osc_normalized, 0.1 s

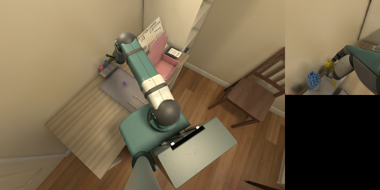R 775 25 119, 43 48 -76, 75 -66 0, 17, tips 16 24 124, 15 67 125, 7 45 67. Base. Head -30 66. Camera -8 144 943, 36 -20 -91, -49 -87 0

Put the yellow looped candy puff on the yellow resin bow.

[0.000, 0.000, 0.000, 0.000, 0.000, 0.000, 0.61, 0.006, -0.013, 0.000, 0.000, 0.020, 0.001, 0.000, 0.000, 0.000, 0.000, 0.000, 0.000, 0.000, 0.000]
